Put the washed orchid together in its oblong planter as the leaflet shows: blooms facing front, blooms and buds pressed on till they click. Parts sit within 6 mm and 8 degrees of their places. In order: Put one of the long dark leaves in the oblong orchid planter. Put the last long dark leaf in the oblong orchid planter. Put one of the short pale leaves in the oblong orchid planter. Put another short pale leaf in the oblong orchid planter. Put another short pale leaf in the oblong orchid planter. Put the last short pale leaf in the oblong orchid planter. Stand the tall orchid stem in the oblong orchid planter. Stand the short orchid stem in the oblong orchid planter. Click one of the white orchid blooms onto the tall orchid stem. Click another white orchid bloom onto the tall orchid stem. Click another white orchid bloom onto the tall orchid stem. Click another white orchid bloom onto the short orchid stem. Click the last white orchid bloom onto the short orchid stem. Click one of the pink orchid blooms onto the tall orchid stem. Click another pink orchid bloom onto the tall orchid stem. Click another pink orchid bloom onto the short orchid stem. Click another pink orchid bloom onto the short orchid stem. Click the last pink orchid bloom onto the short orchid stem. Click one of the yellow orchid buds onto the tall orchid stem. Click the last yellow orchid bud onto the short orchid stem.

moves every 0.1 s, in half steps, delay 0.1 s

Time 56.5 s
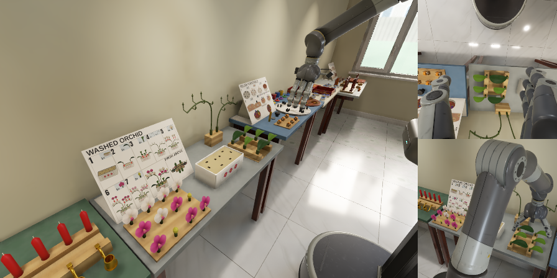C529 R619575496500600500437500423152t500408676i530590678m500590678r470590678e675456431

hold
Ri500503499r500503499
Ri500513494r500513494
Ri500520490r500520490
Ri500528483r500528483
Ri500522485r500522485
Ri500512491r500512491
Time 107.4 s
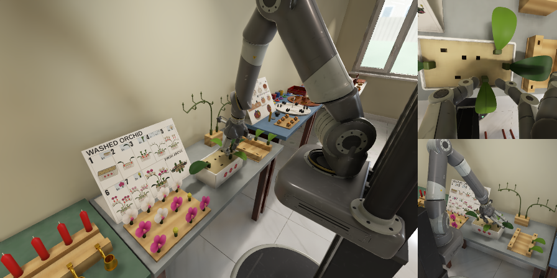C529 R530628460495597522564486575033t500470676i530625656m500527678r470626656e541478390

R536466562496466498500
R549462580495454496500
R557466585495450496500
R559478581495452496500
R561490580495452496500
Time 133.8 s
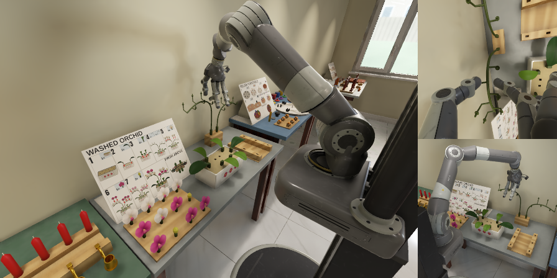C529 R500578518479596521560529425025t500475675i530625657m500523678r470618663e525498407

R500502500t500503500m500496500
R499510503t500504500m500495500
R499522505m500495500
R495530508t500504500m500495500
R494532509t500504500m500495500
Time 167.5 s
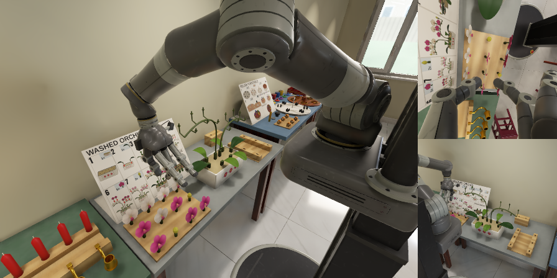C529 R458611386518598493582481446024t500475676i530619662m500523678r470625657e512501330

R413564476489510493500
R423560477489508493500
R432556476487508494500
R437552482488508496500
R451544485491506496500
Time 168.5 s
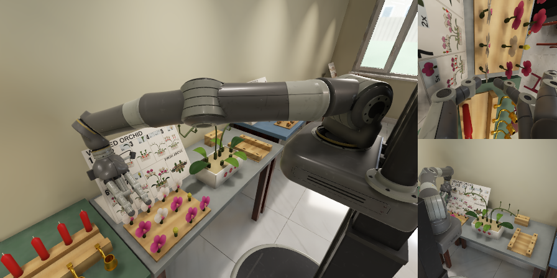C529 R428634376529593477571463440024t500475676i530619662m500523678r470625657e496538361

hold
hold
hold
R503510498498500501500t500504500m500495500
R505522497497500502500
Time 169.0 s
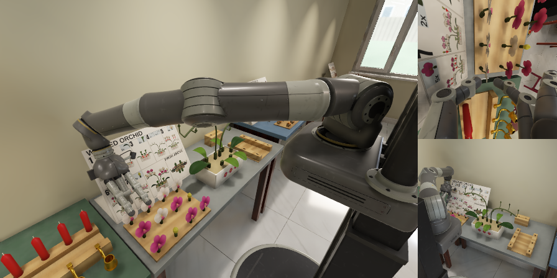C529 R428634376529593477571463440024t500475676i530619662m500523678r470625657e496538361

R509530495t500504500m500495500
R510530494t500504500m500495500
R509524495t500504500m500495500
R505516497t500504500m500495500
Rt500504500m500495500
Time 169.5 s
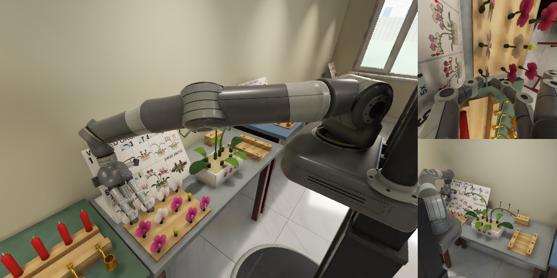C529 R430641375528593475572463441012t500481676i530619662m500516678r470625657e496540359

Rt500504500m500495500
Rt500504500m500495500
R500500500t500504500m500495500
Rt500504499i500505495m500493497
Rt500512494i500502498m500479489r500497503
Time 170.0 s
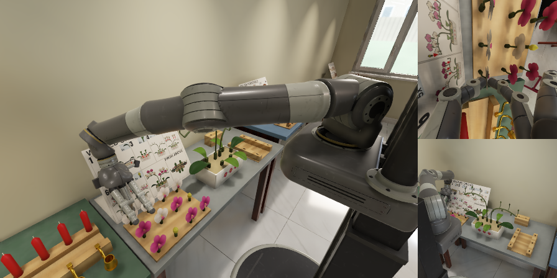C529 R430642374528593475572463441002t500486676i530619662m500511679r470625657e496540359

Rt500520489i500499501m500467480r500493506
Rt500522488i500495504m500466478r500491508
R500496500t500522489i500494504m500465479r500492506
R500482500i500494504r500492506
R501468502i500494504r500493505
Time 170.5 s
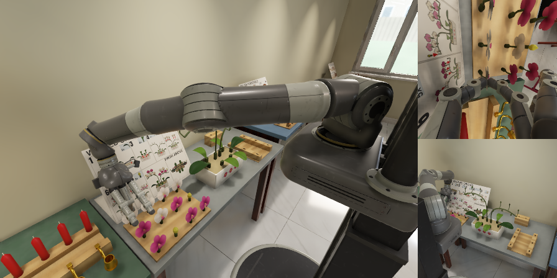C529 R430642374528593475572463441000t500487675i530612667m500509677r470613667e496540359

R507456503i500492505
R514444508497500499500
R530424519e506434480
R545406531498500497500i500496502r500502499e515420474
R556400538498500497500
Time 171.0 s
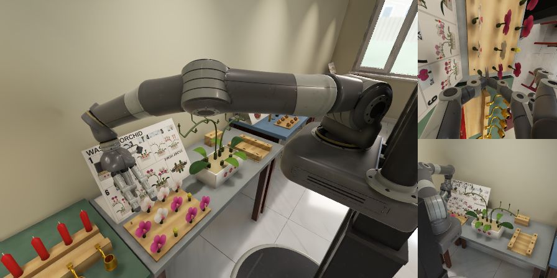C529 R435626377527593474572462441000t500487675i530603673m500509677r470606672e497528354

R563402546498500497500
R566406551498500497500i500497501
R567406553
R568408554500498496500i500497501
R569410556499498494500i500496502
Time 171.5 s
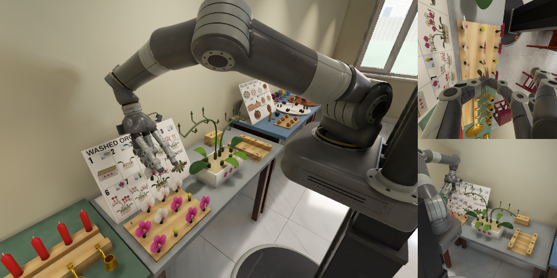C529 R452599390527592472571461442000t500487675i530599675m500509677r470608670e504502351

R570410558
R572412559
R572412559498498497500
R570414560499498494500
R567420560
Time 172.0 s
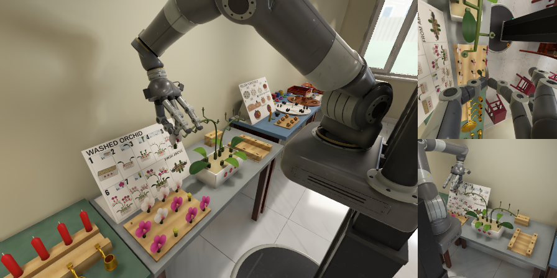C529 R472574406529591471571459443000t500487675i530595676m500509677r470608670e514481356

R562428556500500493500
R554444547502498492500
R542464538
R526488524
R513506513502500496500
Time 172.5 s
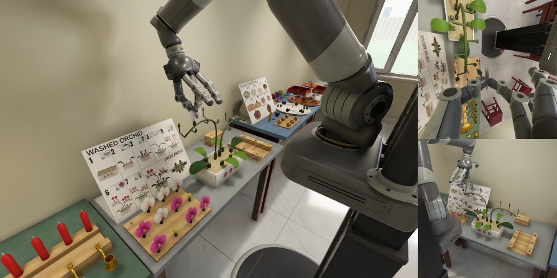C529 R486560418533590472570457443000t500487675i530595676m500509677r470608670e523470363

R504508507
R501504502
hold
hold
hold
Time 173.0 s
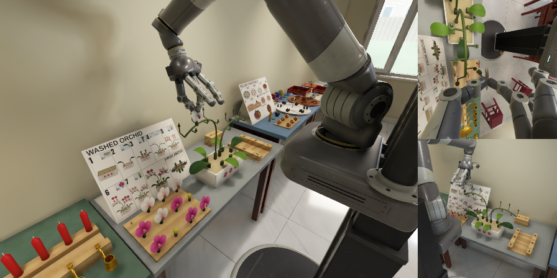C529 R487561420534590473569457443000t500487675i530595676m500509677r470608670e522470363

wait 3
R499502503
R497506507499500503500
R498508508
R500510507499500503500
R498510501
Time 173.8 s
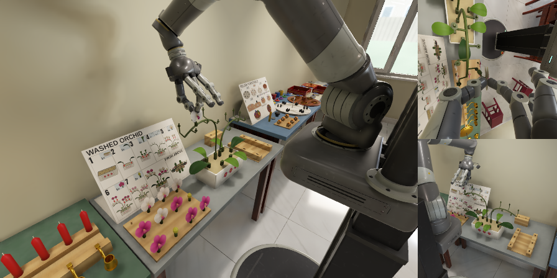C529 R487562421533590473570457443000t500487675i530595676m500509677r470608670e522471364

R500510496
R501508495
R501508497
R500508500
R501510502
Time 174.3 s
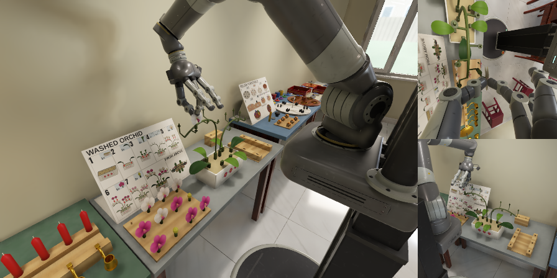C529 R487565420532591473570458443000t500487675i530595676m500509677r470608670e521472364

R500510500
R502510499
R502510499
R503512501
R501514502
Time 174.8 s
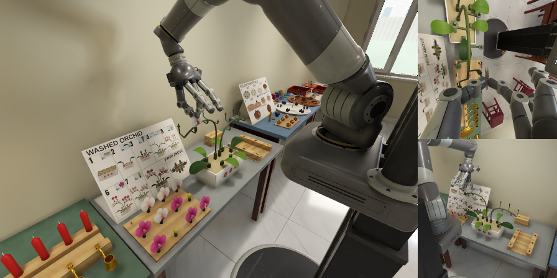C529 R487567420532591473570458443000t500488675i530595676m500509677r470608670e520473363

R501514502
hold
R503512501
hold
Rt500519491m500466481
R504508502t500509496m500483492
R504502502t500499500m500499500
R503498501t500498500m500501500
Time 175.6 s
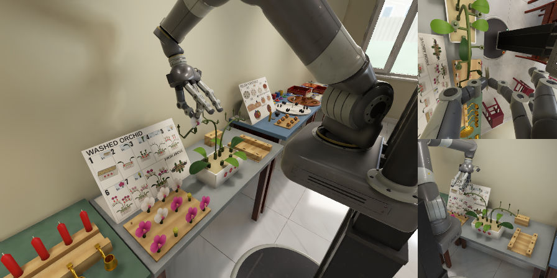C529 R487567420532591473570458443000t500488674i530595676m500510678r470608670e520473364

R500496500t500497500m500502500
R497488502t500496500m500503500
R493476507t500490500i500510495m500510499r500505496
R489470509t500490501i500517491m500510500r500509494
R487472506t500493501i500522486r500513490
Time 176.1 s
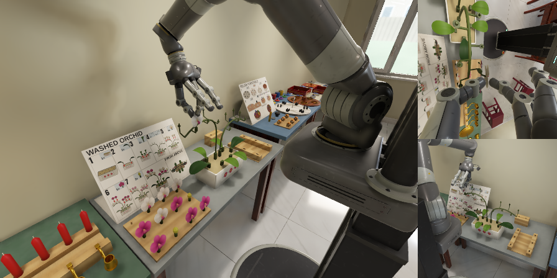C529 R486564421532591473570458443009t500483675i530597676m500515678r470609670e521472364

R479482489i500518487r500511491
R470498467500502500500r500508493
R458520446i500508494
R448542431501502502500r500503497
R446564427504502502500i500503497
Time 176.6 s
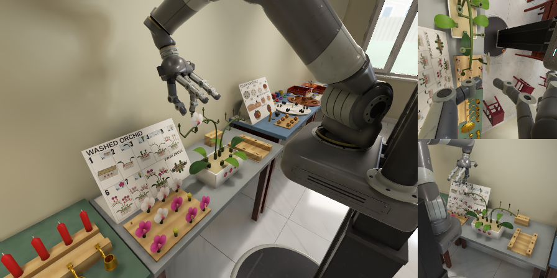C529 R479562415532591473570458442023t500476675i530621660m500522678r470623658e520473362

R452582433505500504500i500501499
R458594439503500505500
R464600445501500506500
R467604450503500505500
R469606453504500507500
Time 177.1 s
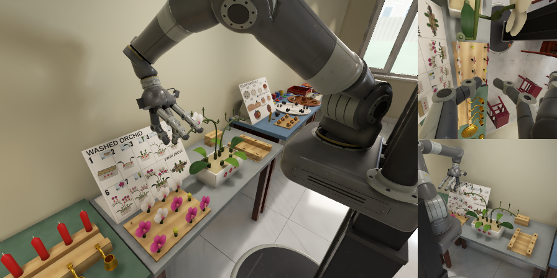C529 R466585397530592475571461441023t500476675i530625657m500523678r470624657e512487350

R472608454
R473610456504500507500e480572463
R475610459504500507500e483574464
R479604461502500508500e485568472
R486592469
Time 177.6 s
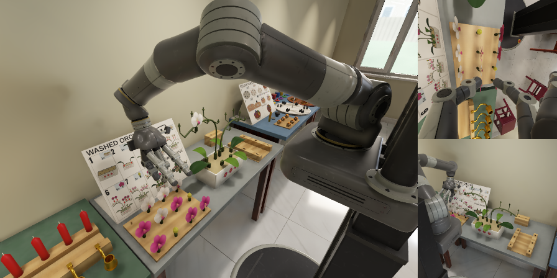C529 R458615384527594478572465440023t500476675i530625657m500523678r470624657e506506341

R493576476501500506500
R497554483
R498534489502500503500
R498518497
hold
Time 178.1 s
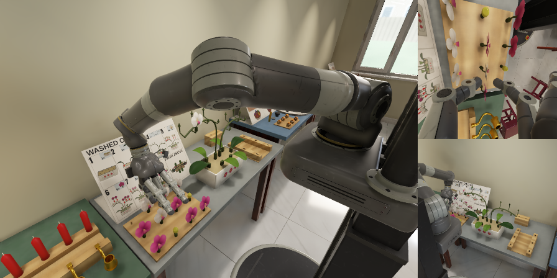C529 R456633377524595479573468440023t500476675i530625657m500523678r470624657e504518337

hold
hold
hold
R503510498t500504500m500495500
R507520496
R509528495t500504500m500495500
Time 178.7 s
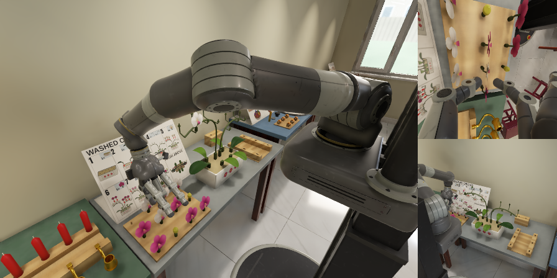C529 R456635377523595479573469440022t500476676i530625657m500522678r470624657e504519336

R507530496501500502500t500504500m500495500
R507526496t500504500m500495500
R504516495t500504500m500495500
R502508499t500504500m500495500
R500502500t500504500m500495500
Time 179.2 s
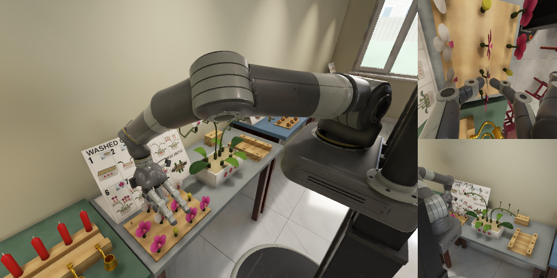C529 R457642376523595480573469439008t500483675i530625657m500514678r470624657e504522335

Rt500504500m500495500
Rt500499500m500499499
Rt500508496i500497503m500486493r500497503
Rt500516492i500493506m500473485r500494505
Rt500523488i500493506m500466479r500493506
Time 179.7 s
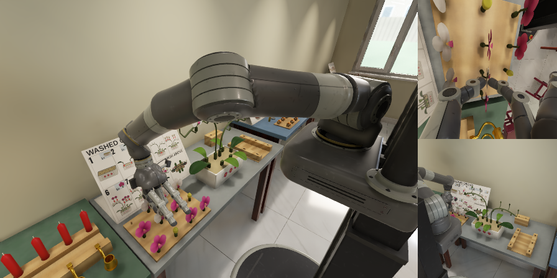C529 R457642376523595480573470439002t500485675i530624657m500510678r470624657e504523335

Ri500492506m500467481r500492506
R501496502i500492506r500492506
R501484502i500492506r500492506
R501466502i500492505r500492505
R507450503500498500500i500492505r500492505
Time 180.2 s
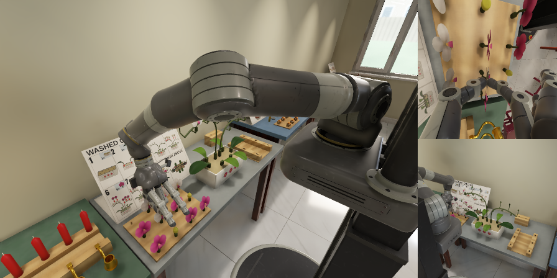C529 R458641376523595479573469439000t500487675i530612667m500509677r470613666e504521335

R513438506501496497500t500521490i500492505r500492505
R523416511502496496500i500492504r500492505
R534398517502494496500i500494503m500467480r500492504
R542390523501494495500i500496502r500493503e530426496
R547390527502494492500i500495502r500495502
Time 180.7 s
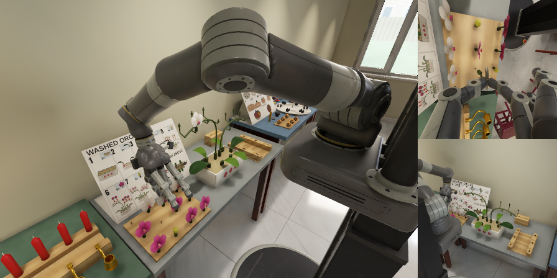C529 R462621378524595482575470442000t500487674i530600674m500509677r470600674e509506333

R549394531502494492500
R553396533503494493500
R555396537501494495500
R555398539500496493500
R558402544500498493500
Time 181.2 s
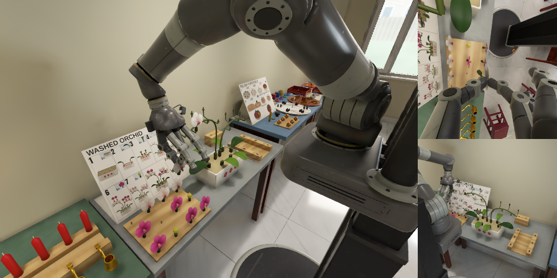C529 R476591387528595485577468445000t500487674i530595676m500509677r470596676e520484334

R558404549500498493500
R558408556498498492500
R557414566498500492500
R552426581495502491500
R547438593495506491500
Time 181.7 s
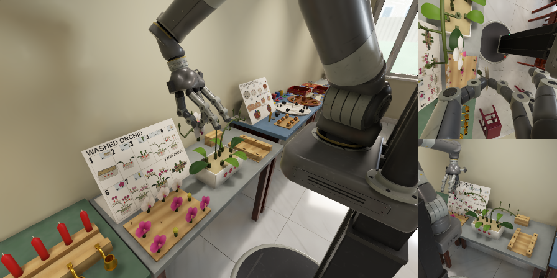C529 R492565402533593485577464446000t500487674i530595676m500509677r470596676e532467343

R533456604493508493500
R518472606491510494500
R501488593492510498500
R490502572492508502500
R493510542497506502500
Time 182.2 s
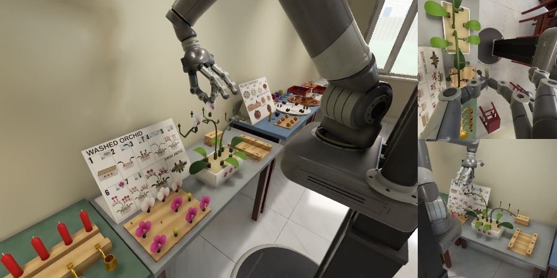C529 R499554428535590475571457444000t500487674i530595676m500509677r470596676e526466364

R496516516
R498512504
R500504500500500500500
R500500500
hold
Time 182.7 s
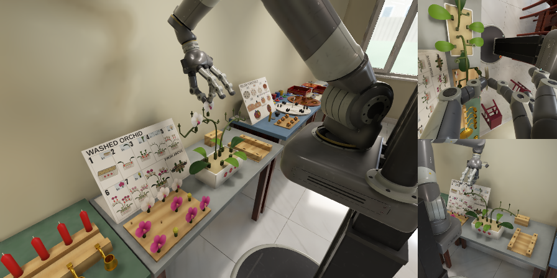C529 R498557434534590472569456443000t500487674i530595676m500509677r470596676e523470370

hold
hold
hold
hold
R501504502
R501508502
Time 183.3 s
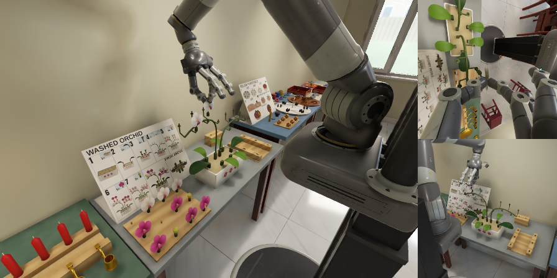C529 R498557434534590472569456443000t500487674i530595676m500509677r470596676e523470370

R499508503
R501508502
R502510499
R501510497
R500510496
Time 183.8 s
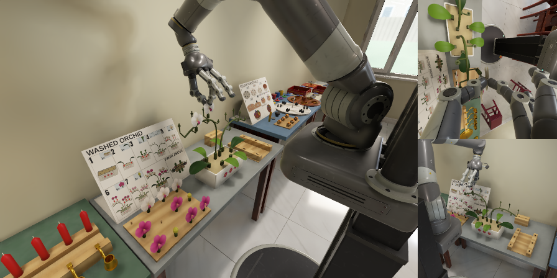C529 R498559434534590472569456443000t500487674i530595676m500509677r470596676e522471370

R501510497
R500508500
R499508503
R500510500
R500510500
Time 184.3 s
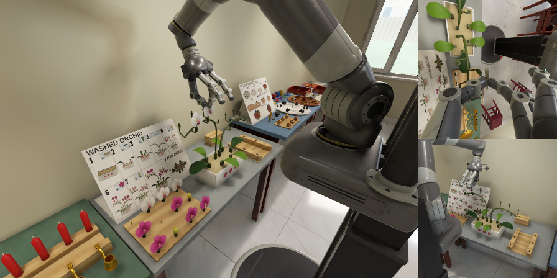C529 R498562434534590472569456443000t500487674i530595676m500509677r470596676e521472370

R500508500
R500512500
R500514500
R500514500
hold
